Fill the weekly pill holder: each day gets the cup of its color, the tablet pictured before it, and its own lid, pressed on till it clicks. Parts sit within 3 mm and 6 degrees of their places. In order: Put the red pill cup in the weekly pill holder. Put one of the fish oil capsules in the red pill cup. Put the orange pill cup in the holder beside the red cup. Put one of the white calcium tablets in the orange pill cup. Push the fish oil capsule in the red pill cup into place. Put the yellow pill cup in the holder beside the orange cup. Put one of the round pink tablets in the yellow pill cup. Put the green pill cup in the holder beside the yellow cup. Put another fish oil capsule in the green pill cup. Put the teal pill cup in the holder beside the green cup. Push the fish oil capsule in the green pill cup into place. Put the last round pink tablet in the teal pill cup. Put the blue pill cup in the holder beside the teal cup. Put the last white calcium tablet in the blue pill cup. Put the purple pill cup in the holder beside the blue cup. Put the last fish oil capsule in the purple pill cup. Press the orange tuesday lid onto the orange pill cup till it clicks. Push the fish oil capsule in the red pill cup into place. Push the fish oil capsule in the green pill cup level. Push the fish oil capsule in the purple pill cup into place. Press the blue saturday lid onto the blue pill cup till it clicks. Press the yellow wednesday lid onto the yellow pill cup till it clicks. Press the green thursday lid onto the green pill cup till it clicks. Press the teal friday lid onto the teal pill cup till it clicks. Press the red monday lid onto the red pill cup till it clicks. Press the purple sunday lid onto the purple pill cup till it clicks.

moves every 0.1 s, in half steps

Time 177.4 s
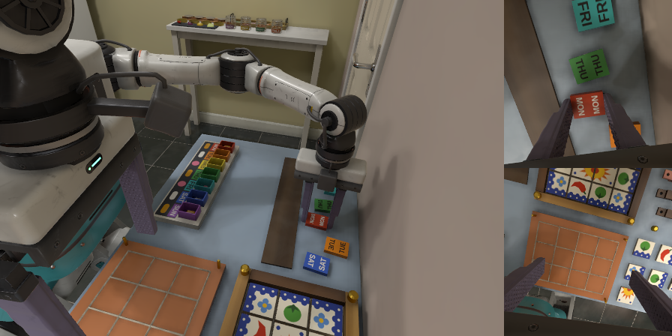C538 R469571290500600500486500401128e435530228 L543624359500600499595500468046e496560418

hold
hold
hold
hold
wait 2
L500476500
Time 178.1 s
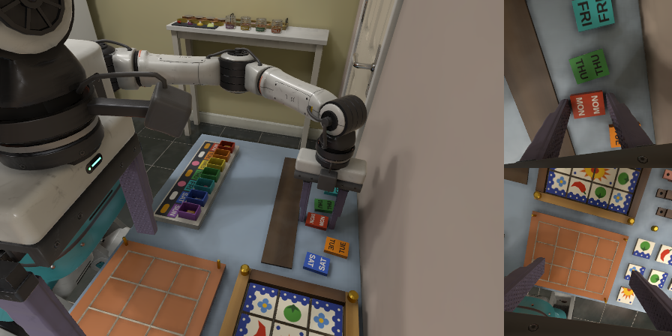C538 R469571290500600500486500401128e435530228 L543624359500600500595500468055e496560418

L500454498
L503452484
L503464468502502500540
L502484448502504500540
L503502432500504500540
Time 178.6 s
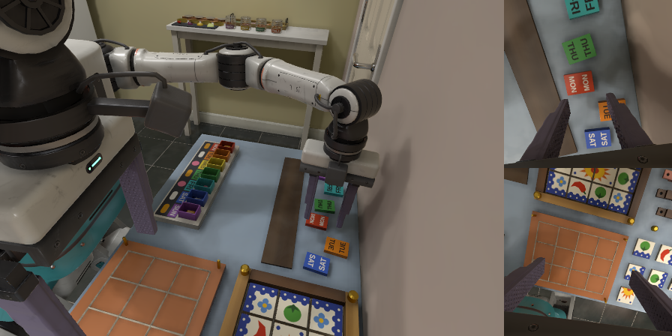C538 R469571290500600500486500401128e435530228 L543614350500600500594500466055e496555409

L507520442500504500540
L510530463500502500540
L509520483500500498522
L505506495
hold
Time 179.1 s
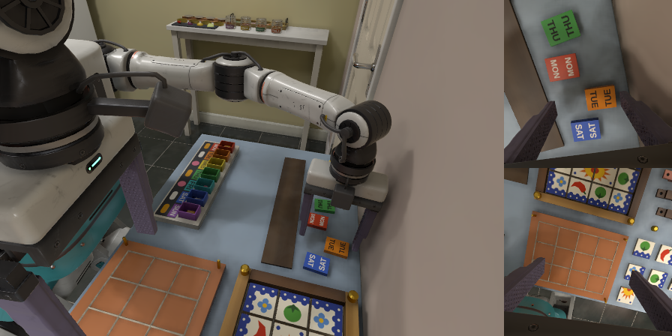C538 R469571290500600500486500401128e435530228 L545619343500600500594500465095e495556398

hold
hold
hold
hold
hold
L500514500
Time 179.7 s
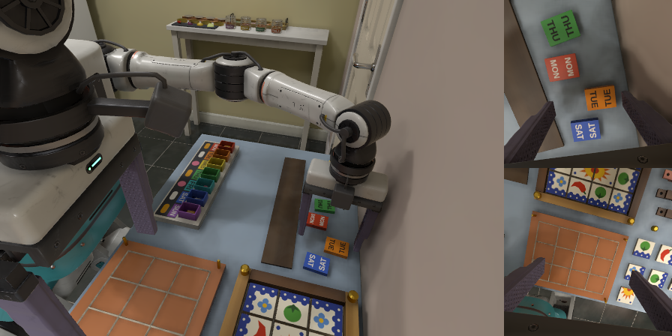C538 R469571290500600500486500401128e435530228 L545619342500600500594500465100e495556398

L500526500
L500526500500500502500
L500516500
L500508500
hold
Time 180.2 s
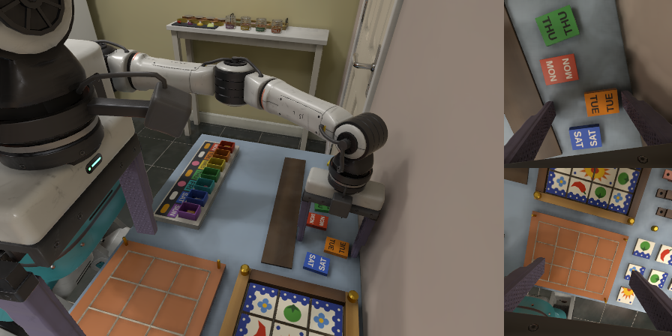C538 R469571290500600500486500401128e435530228 L545624343500600500594500465100e495559398

hold
L500500500500500500460
L500500500500500500460
L500500500500500500460
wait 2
L500500500500500500460
L500500500500500500476
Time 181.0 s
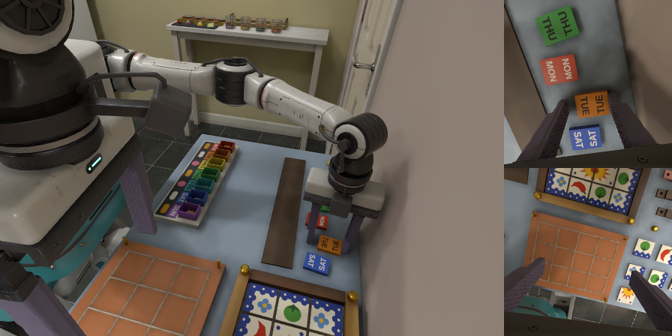C538 R469571290500600500486500401128e435530228 L545624343500600500594500465060e495559398

hold
hold
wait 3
L500500500500500500492
hold
hold
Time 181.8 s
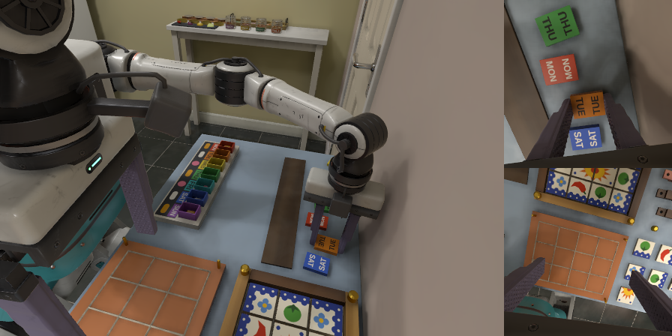C538 R469571290500600500486500401128e435530228 L545624343500600500594500465046e495559398

L500474500
L498452502
L490448511
L480460523
L462474545500498500500
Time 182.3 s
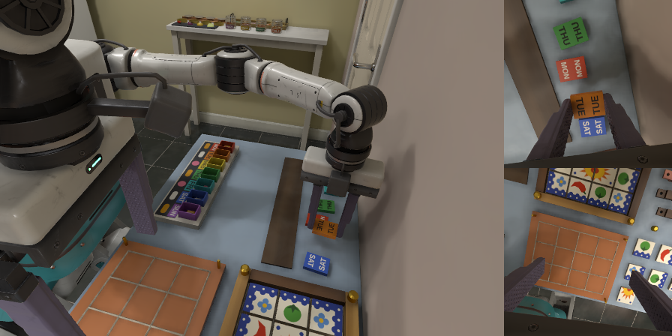C538 R469571290500600500486500401128e435530228 L542613346500600500594500465046e495554403

L445488564
L435496575500496502500
L433500578
L432502580500496502500
L432502580
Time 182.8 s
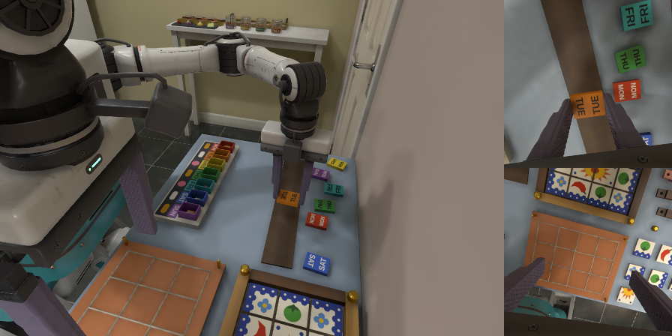C538 R469571290500600500486500401128e435530228 L524612367502600499595498468046e493555433

L433500578501496504500
L433500576501496504500
L433502578
L433502578500496502500
L433500578
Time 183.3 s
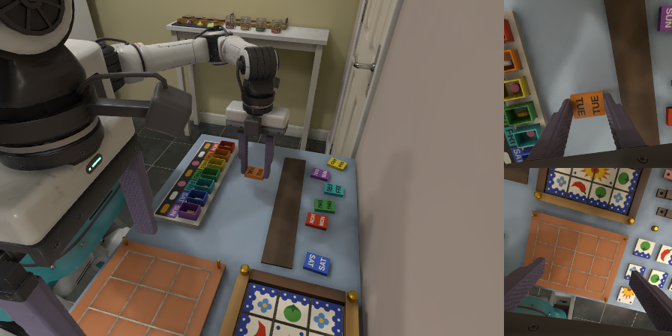C538 R469571290500600500486500401128e435530228 L506612389501600499596499472046e481557457

L433500578502496502500
L433502578
L435504577502496502500
L440506569
L450508561502498502500
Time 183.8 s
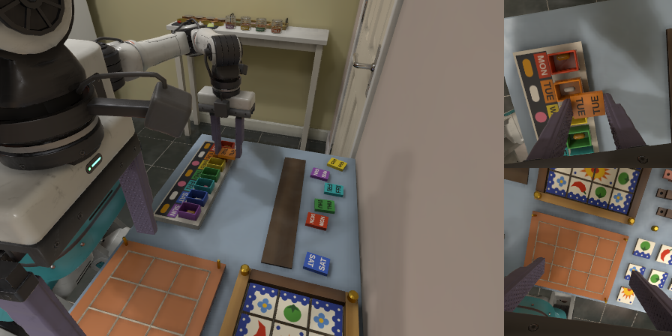C538 R469571290500600500486500401128e435530228 L488613409501600500597499474046e460558476

L465506543500498502500
L478504525
L490504511
hold
hold
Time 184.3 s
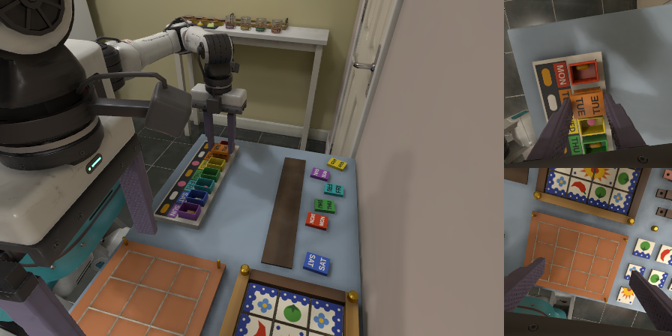C538 R469571290500600500486500401128e435530228 L484614414500600499597500475046e451558481

hold
L500506500
L502510502
L502512502
L500514500
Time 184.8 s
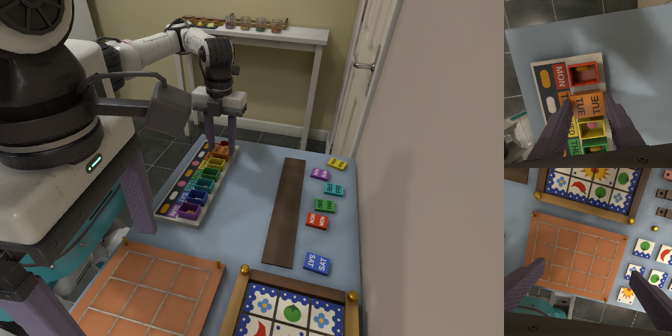C538 R469571290500600500486500401128e435530228 L484616414500600499597500475046e451558481

L500518500
L500518500
L500518500
hold
hold
L500520502500500500490
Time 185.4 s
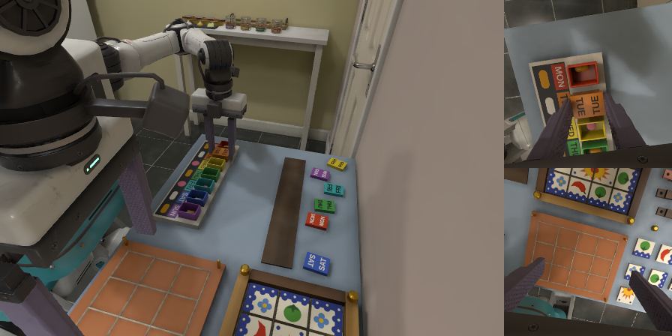C538 R468571290500600500486500401128e435530228 L484617414500600499597499475046e451559481

hold
L500524502
L500528500
L500530502
L500534502
hold
L500532500
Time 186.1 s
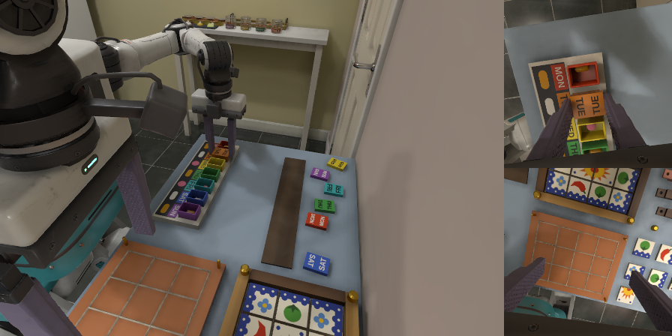C538 R468571290500600500486500401128e435530228 L484618414501600500597499475046e451559482

hold
L500532500500500502500
L500530502
L498516502
L498504502500500502513
L498500500
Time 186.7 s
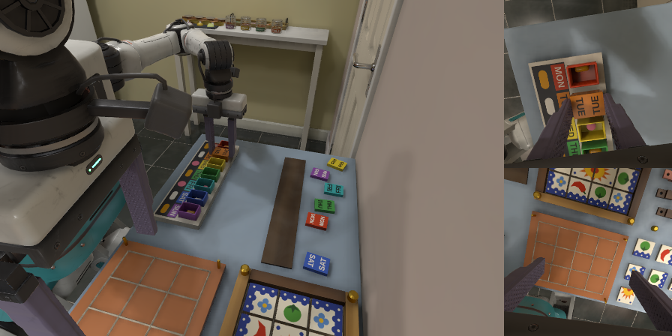C538 R469572290500600500486500401128e435530228 L484617414500600499597500475046e451559481

hold
hold
hold
hold
hold
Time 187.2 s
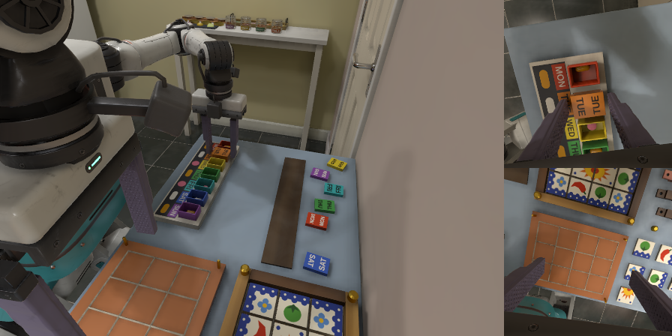C538 R469571290500600500486500401128e435530228 L484617414500600500597500475059e451559481

hold
L502496500
L502490500
L500484500e502490500
L500484502500498500473e502490500
L501486504500490500500e498496500
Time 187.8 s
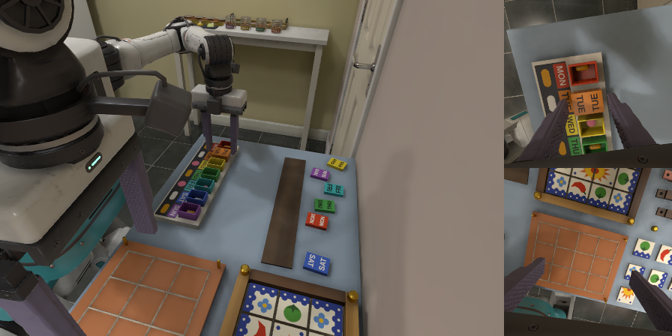C538 R469571290500600500486500401128e435529228 L484614414500600500597500476059e451557481

L501490508500476500500e491498503
L503494517500456500500e485498506
L506500525500436500500e478500509
L505500529500426500500e474500510
L505500529500424500500e477500506
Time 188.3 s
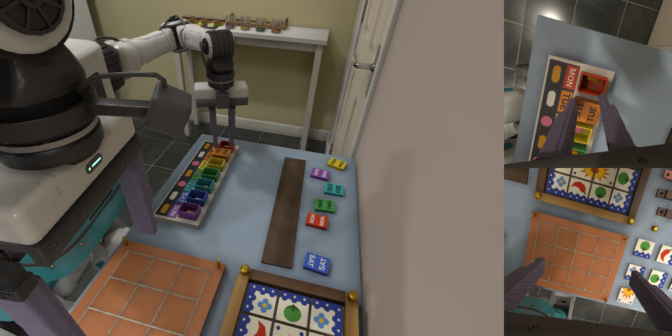C538 R469571290500600500486500401128e435530228 L485613420500600499597500523032e446557483

L507500530500424500500e479500507
L507502530500424500500e479500505
L505502529502422500500e479500507
L505504529500424500500e479498507
L506506527500432500500
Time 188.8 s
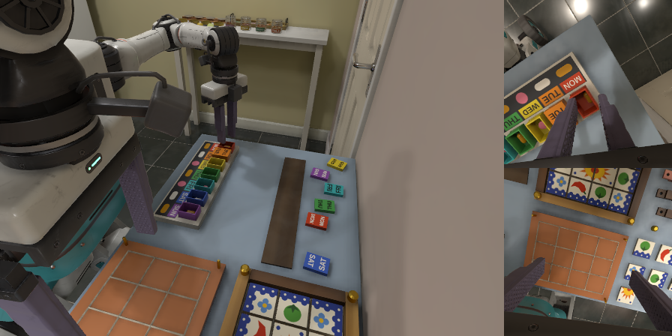C538 R469571290500600500486500401128e435530228 L487613428500600500557500583032e440557486

L504506523500442500500
L504506515500458500500
L503506509500474500500
L501504506502488500500
hold
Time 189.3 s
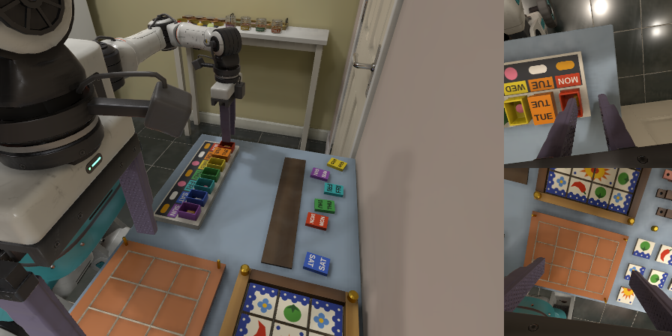C538 R469571290500600500486500401128e435530228 L488615432500600500524500597032e437557486

hold
hold
hold
L498512500
L498522500
L500522500
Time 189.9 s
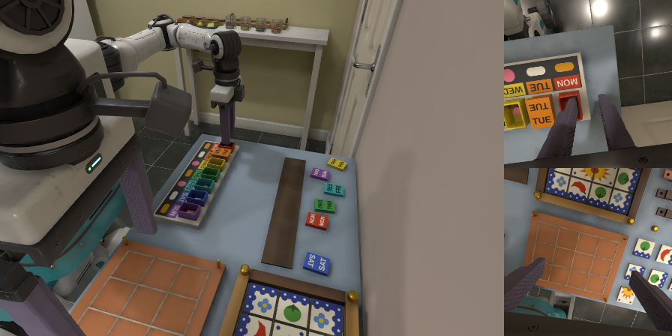C538 R469571290500600500486500401128e435530228 L488617432500600500525500597032e437557486

L502516502
L500510502
L500506500
L499504496
L499504492
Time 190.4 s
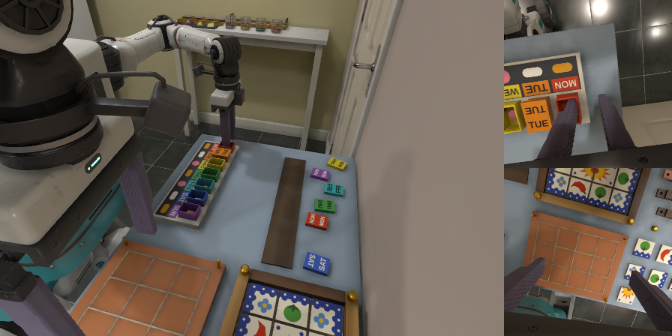C538 R469571290500600500486500401128e435530228 L488619432500600500525500597032e436557486

L498504488
L498504489
L499504494
hold
hold
L498500500
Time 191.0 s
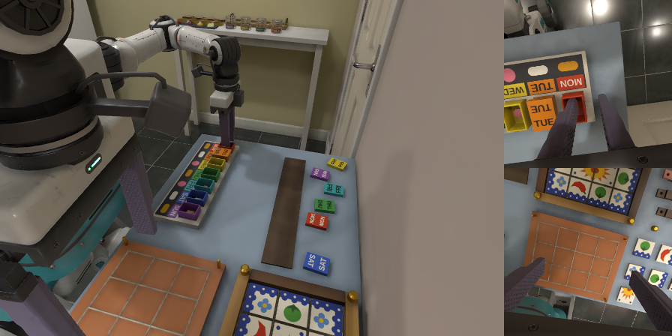C538 R469571290500600500486500401128e435530228 L488619430500600500525500597032e438558486

L498498500
L502492500
L504486501
L504480501
L502474498
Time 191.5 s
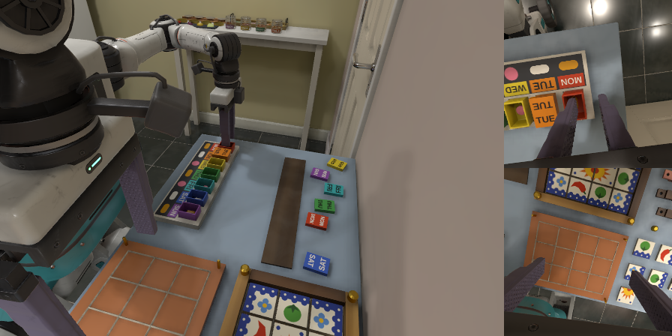C538 R469571290500600500486500401128e435530228 L488617430500600500525500597032e438557486

L498480488
L492488472
L486492447
L480496424
Re500502500 L477498413e571494471
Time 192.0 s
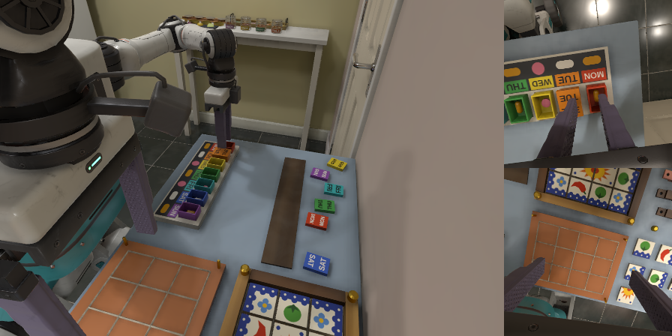C538 R469571290500600500486500401128e435530228 L485613419500600500525500597032e448557483

L476500411
L476502409
L474504409
L477504417
L481506430
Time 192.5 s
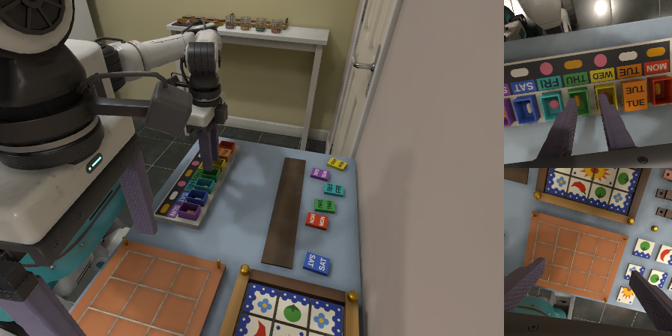C538 R469571290500600500486500401128e436530228 L478613394500600501525499597032e471556468

L488508451
L493506470498502500500e519494481
L496502487e507496493
hold
hold
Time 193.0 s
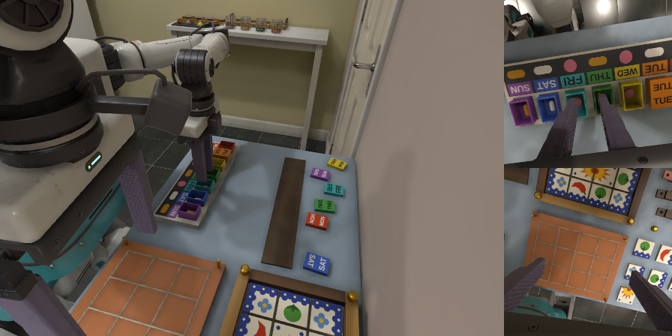C538 R469571290500600500486500401128e435529228 L476614387500600500526500597032e477556461

hold
L500514500
L500524500
L500524500500498500500
L500516500
